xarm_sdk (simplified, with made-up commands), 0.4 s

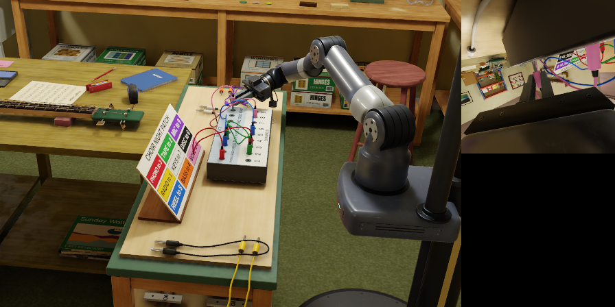R 514 -441 113, 76 59 -27, -62 78 -2, 14. Base. Camera 378 1486 998, 7 -87 -49, -100 -9 2
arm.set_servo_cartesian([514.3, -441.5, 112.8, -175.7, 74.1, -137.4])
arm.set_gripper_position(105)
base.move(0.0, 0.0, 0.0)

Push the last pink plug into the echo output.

arm.set_servo_cartesian([514.1, -441.3, 108.0, -175.7, 74.0, -137.4])
arm.set_gripper_position(0)
